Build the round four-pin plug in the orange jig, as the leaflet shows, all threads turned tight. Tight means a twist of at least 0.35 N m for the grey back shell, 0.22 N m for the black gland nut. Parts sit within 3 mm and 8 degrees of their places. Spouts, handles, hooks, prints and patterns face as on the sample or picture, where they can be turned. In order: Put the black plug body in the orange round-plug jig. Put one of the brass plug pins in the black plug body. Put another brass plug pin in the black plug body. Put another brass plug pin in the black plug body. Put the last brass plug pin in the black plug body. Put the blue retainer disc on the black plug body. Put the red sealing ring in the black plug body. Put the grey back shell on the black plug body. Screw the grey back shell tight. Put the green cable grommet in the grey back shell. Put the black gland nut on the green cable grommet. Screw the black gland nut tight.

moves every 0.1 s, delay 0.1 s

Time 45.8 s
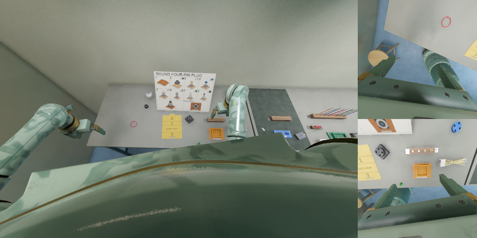C564 R566660332500600500599500515110e554610260 L388648300500600500599500516110e377579229 E491564

hold
B501498496
B505492485
B510484469
B514477454
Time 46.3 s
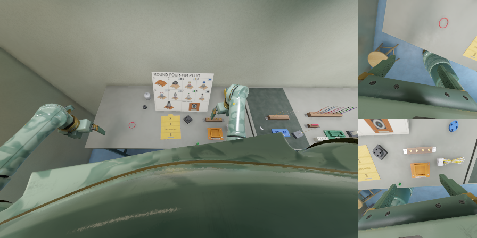C564 R566659332501600501599499515110e555610261 L388649300500600501599499516110e378579231 E491564

B517471443
B520466434
B522462429
B522462427
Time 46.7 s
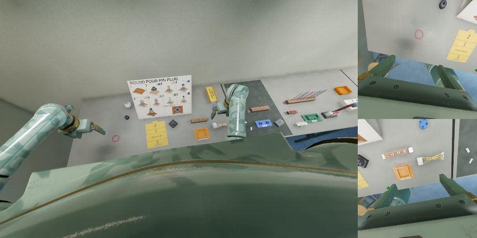C564 R566660332501600500599499515110e551610260 L388648300500600500599500516110e375579224 E491564

R501500500 B521463428
B519466434
L500499498 B517470443
B514477455
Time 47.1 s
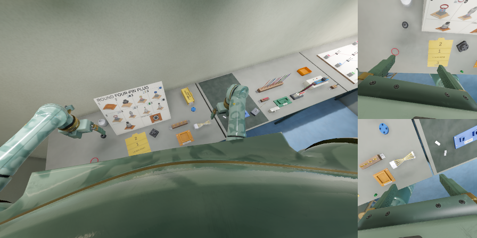C564 R565660332500600500599500515110e551610259 L387648300500600500599500516110e375579225 E491564

B510484469
B505492485
hold
hold
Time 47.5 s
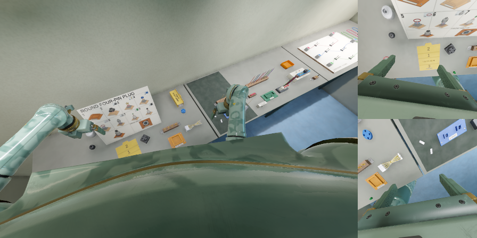C564 R565660332500600500599500515110e553610259 L387648300500600500599500516110e376579229 E491564

hold
hold
hold
E504498
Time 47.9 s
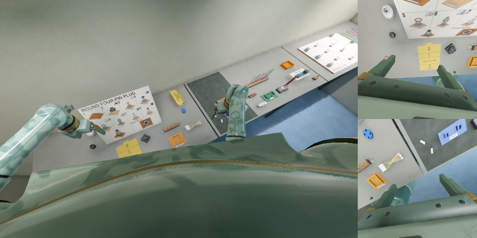C564 R565660332500600500599500515110e554610260 L388648300500600500599500516110e377579229 E491564

E523491
E554480
E587468
E609460
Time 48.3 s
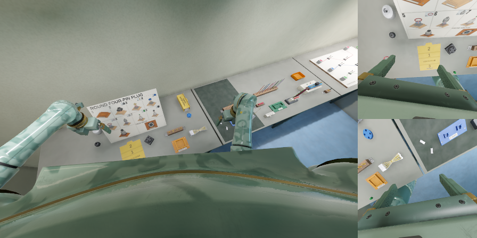C560 R582661318501600500600499497110e557611249 L401649318500600500600500498110e378580250 E501560

E613459
E598465
E566476
hold
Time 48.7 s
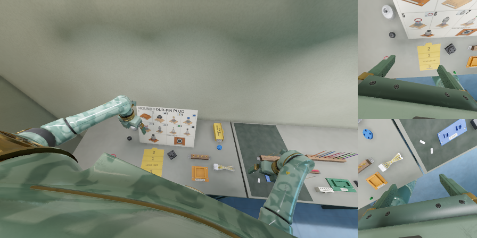C552 R608663277500600500591500459110e559613224 L441652347500600500591500459110e394582294 E524552

hold
hold
hold
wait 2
R500491502500499500500 L509497495500503500460
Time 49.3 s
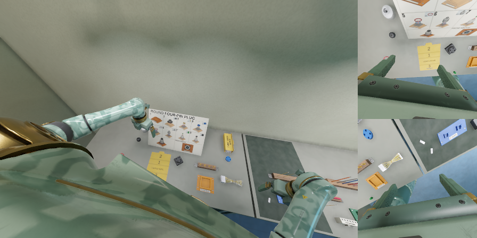C550 R611664268500600500588500452110e558614218 L451652351500600500588500452110e399583302 E528550

R500481505500498500500 L521494490500507500460
R502472512500497500500 L534491485500511500460
R503467521500496500500e525496508 L542489482500514500500
R504465528500494500500e532492513 L548487479500517500464
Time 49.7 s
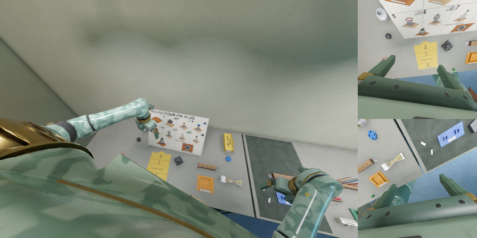C550 R611657271501600500589499454110e561614219 L459650347500600500583500444104e402585303 E528550

R504465533500493501500e534489518 L550486478499517500500
R504466536500493501500e533485524 L550486478499517500500
R504467538500493500500e531483527 L549487478500517500500
R504468538500493500500 L547488479500516500500
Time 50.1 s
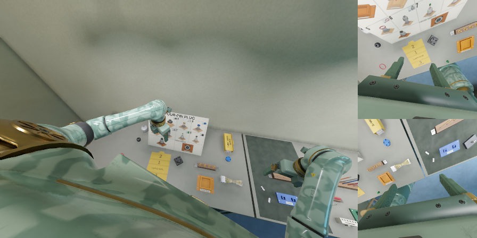C550 R613642284500600500593500463110e575609227 L479645338500600500567500426068e413590307 E528550

R504469537501494501500 L542489481500514500500
R504471534501495501500 L531491486500511500500
R503474530500495500500 L520494491499507500500
R501481522500496500500 L509497495
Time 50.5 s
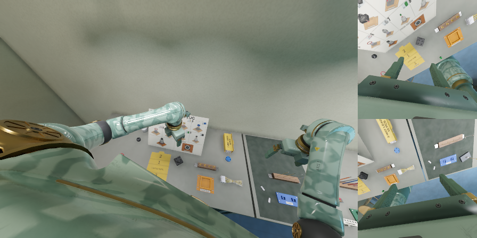C550 R614629300500600500596500471110e585600239 L496640330499600501550501413068e427593312 E528550

R500488514501498500500 L502499498500501499500
R500494506501499500500
hold
hold
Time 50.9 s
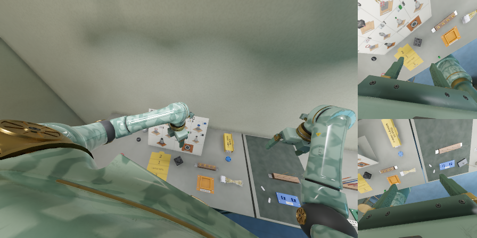C550 R615623307500600500597500475110e587595246 L499639329500600500547500412068e429594312 E528550

hold
R500500500
R500502500 L500502500
R500506500e493508504 L500506500e499501506
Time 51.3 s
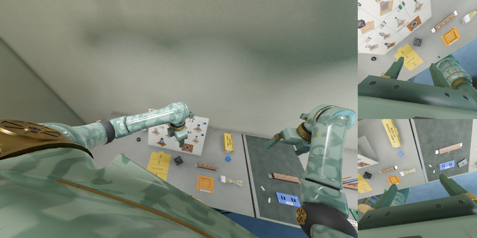C550 R615624307500600500597500475110e587595246 L499639329500600500547500412068e429594312 E528550

R499512500e490514506 L500511500e497503510
R499517500e489519506 L499516500e497507511
R500520500e487521507 L500520500e498511509
R500524500e484523508 L500525499e498514507
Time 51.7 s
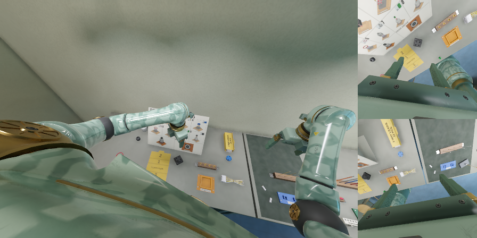C550 R615624307500600500597500475110e583595248 L499640329500600500547500412068e428591315 E528550

R500526499e483523509 L500526499e499516506
R500524499e488522506 L499524500e499516505
R500521500e493521505 L500521500e499516505
R501520500e495521504 L500520499e500517505
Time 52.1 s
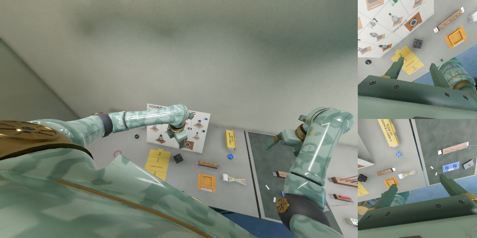C550 R615625306499600500597501475110e577596250 L499641329500600500547500412068e427588317 E528550

R500521500e495522504 L500520499e500518505
R500521500e494522504 L500521500e500518505
R500522500e494522504 L500522500e500518504
R500521500e496521503 L499521500e500518504
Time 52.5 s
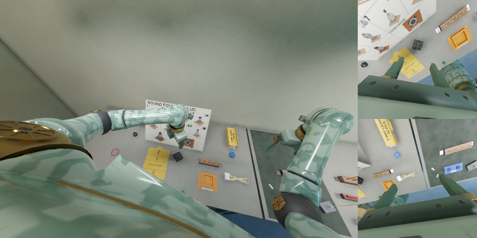C550 R615625306500600500597500475110e573597252 L498641328500600500547500412068e426587318 E528550

R499521499e496521503 L499521500e500518504
R500520499e496521504 L500520499e500518504
R500521500e496522504 L500521499499500500500e501518505
R500521500e496522504 L500521499e501519505
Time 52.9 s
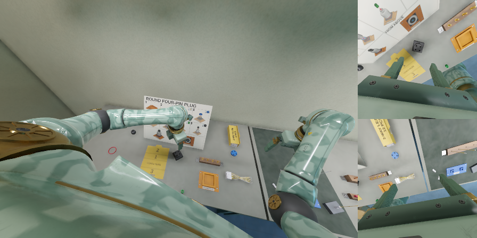C550 R614626305500600500597500475110e571596252 L498641327500600500547500412068e426585319 E528550

R500522500e496522504 L500522500e500519504
R500520500e496521505 L500519500e500518505
R500520500e496521505 L500520500e500518505
R500520499e495521505 L500521499e500518505
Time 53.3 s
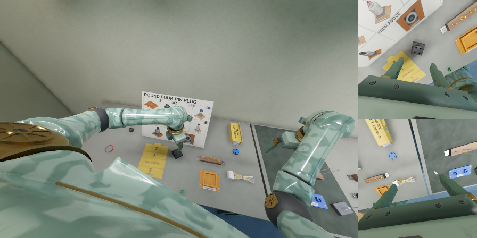C550 R613626303500600500597500475110e569596252 L497641326500600499547500412068e425584319 E528550

R500521499e494521505 L500521500e500518505
R500520500e494520506 L500520500e500518505
R499520500e494520506 L500520499e500518505
R499519500e493520507 L500519499e500517506
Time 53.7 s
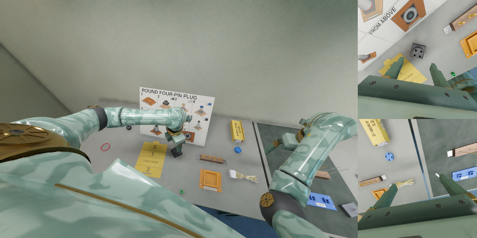C550 R612625302500600500597500475110e565597253 L496641324500600499547500412068e424583320 E528550

R500518499e492519509 L500518500e500517507
R500515500e489516512 L499515500e500516508
R500510500e490511511 L499510500e500510507
R500505500e493505507 L500505500501500500500e500503505
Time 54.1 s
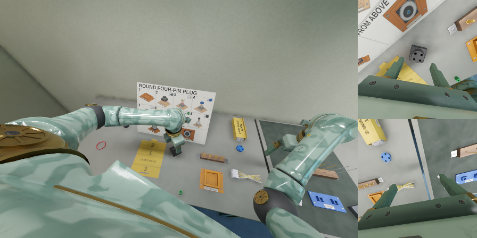C550 R611624300500600500597500475110e561595254 L495640322500600499547500412068e423580320 E528550

R500501499
hold
hold
hold
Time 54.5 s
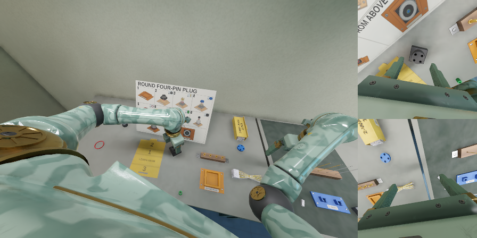C550 R611623299500600500597500475110e559594256 L495639321500600500547500412068e422579321 E528550

hold
L501508500
L502515500499501500500
L502521500
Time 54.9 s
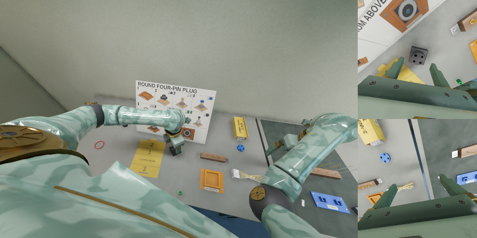C550 R611623299500600500597500475110e559594256 L495641322500600500547500412068e423579321 E528550

L502522500
L501520499
L500516499
L499509500
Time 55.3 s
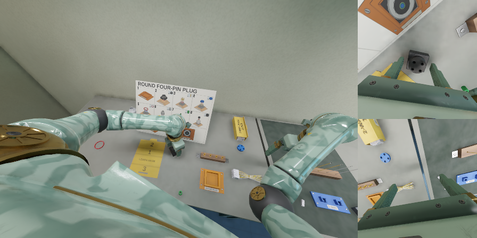C550 R611623299500600500597500475110e559594256 L496650322500600499547499412068e424584318 E528550

hold
hold
L500500499500500500460
L500500499500500500460
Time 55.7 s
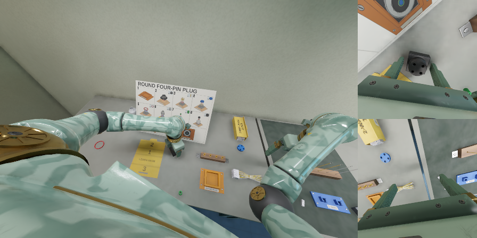C550 R611623299500600500597500475110e559594256 L496651322500600499547499412067e424584318 E528550

L500500499500500500460
L500500500500500500490
L501498499500500500490
L504491497500502500490
L509483492500505500500
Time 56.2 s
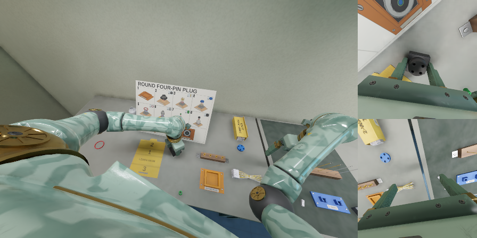C550 R611623299500600500597500475110e559594256 L496651321500600499547499412050e424584318 E528550

L519481484500509500500
L528484477500513500500
L536488471500516500500
L539491468500518500500
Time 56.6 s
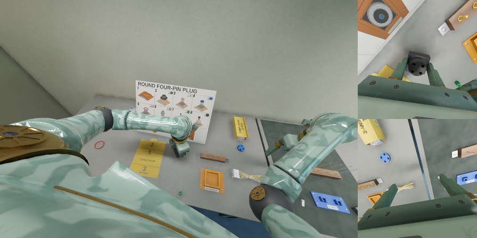C550 R611623299500600500597500475110e559594256 L503644315500600499535500406050e431584320 E528550

L542494466500518499500
L543496465500518499500
L542497465500518499500
L540498466500519500500e546507486
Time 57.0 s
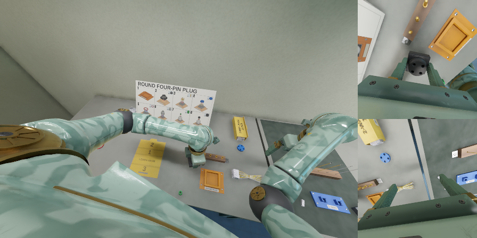C550 R611623299500600500597500475110e559594256 L523642299500600500506500400050e456588319 E528550

L535500470500516500500
L530503474500513499500
L522506482500509499500
L513508489500505499500
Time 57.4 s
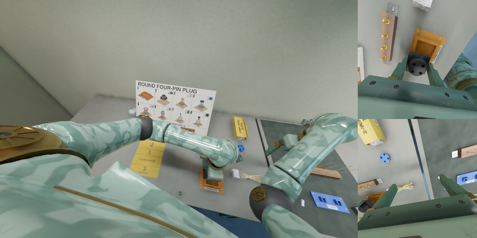C550 R611623299500600500597500475110e559594256 L537643287500600500484500401050e470590312 E528550

L506505495
hold
L500500499
hold
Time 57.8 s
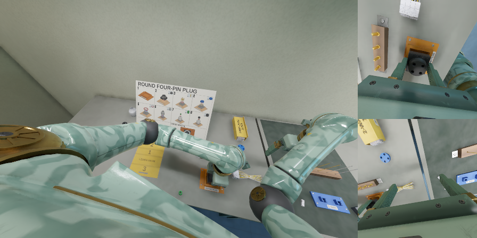C550 R611623299500600500597500475110e559594256 L540644285500600500481500402050e471591311 E528550

hold
L500503500500501500500
L499506500
L499508499500501500500
L499508499
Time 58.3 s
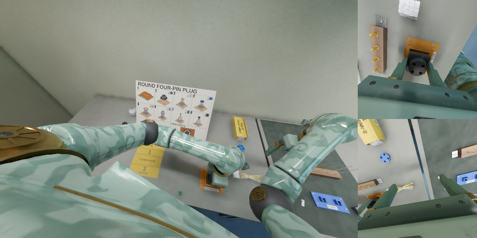C550 R611623299500600500597500475110e559594256 L539646285500600500480500402050e471592310 E528550

L500509499
L500509499
hold
hold
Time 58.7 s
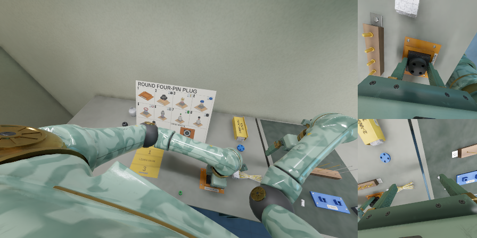C550 R611623299500600500597500475110e559594256 L539650285500600500480500402051e471593309 E528550

L500501500500500500514
hold
hold
hold
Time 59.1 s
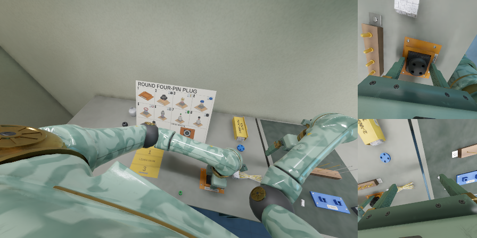C550 R611623299500600500597500475110e559594256 L540650285500600500480500402064e471593309 E528550

L499498500
L499490500
L500481500
L501476501500495500500
L502475503500488500500
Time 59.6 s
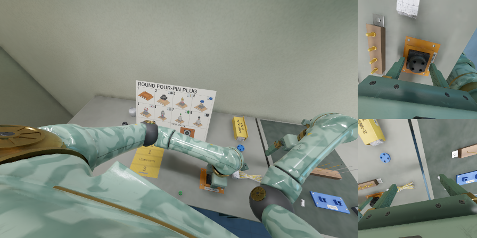C550 R611623299500600500597500475110e559594256 L539646285500600500480500402064e471592310 E528550

L505480507500484500500
L509486512500483501500
L513493518500482501500e508495501
L516498522500482500460
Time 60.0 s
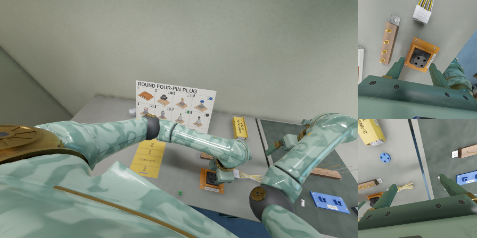C550 R611623299500600500597500475110e559594256 L542638288500600500501500400064e474587314 E528550

L516502524500482500460
L517502525500482500463
L517502525500482500500
L516501524501482499500
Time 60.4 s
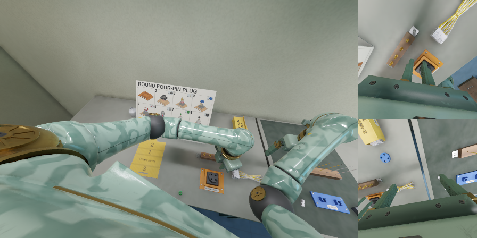C550 R611623299500600500597500475110e559594256 L548638298499600499527499404018e478585313 E528550

L513502519501484499500
L510503515501486500500
L507504511500489500500
L505505507500493500500
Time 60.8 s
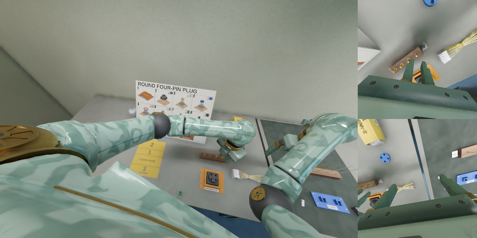C550 R611623299500600500597500475110e559594256 L554639307499600500549500413018e482583312 E528550

L502504502
L500501500501499499500
hold
hold
